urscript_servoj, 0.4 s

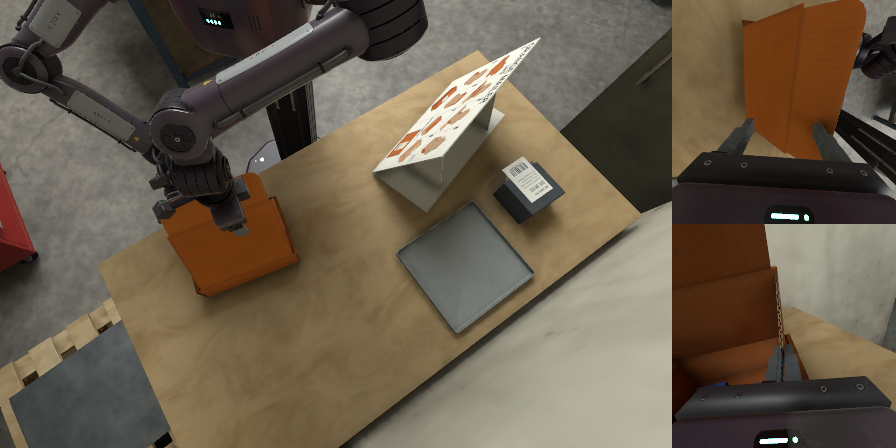R joints 59 43 -121 101 56 -27 65, 554 -78 983, 91 40 -15, 39 -92 -9, 2. L joints 121 16 -119 91 -68 35 104, 493 53 1126, -9 -6 -99, -85 -51 10, 84. Torso joints 830. Base. Camera 713 288 1786, -32 -4 -95, -15 99 1
servoj([1.0373, 0.7500, -2.1051, 1.7667, 0.9744, -0.4789, 1.1371]) # right
rq_move(250) # right
servoj([2.1145, 0.2829, -2.0741, 1.5824, -1.1953, 0.6141, 1.8153]) # left
rq_move(60) # left
set_torso([0.830])
set_base([0.000, 0.000, 0.0000])

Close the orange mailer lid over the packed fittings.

servoj([1.0418, 0.7509, -2.1050, 1.7752, 0.9599, -0.4939, 1.1279]) # right
rq_move(255) # right
servoj([2.0173, 0.2905, -2.0680, 1.6233, -1.1449, 0.5363, 1.8620]) # left
set_base([0.000, 0.000, -0.0001])
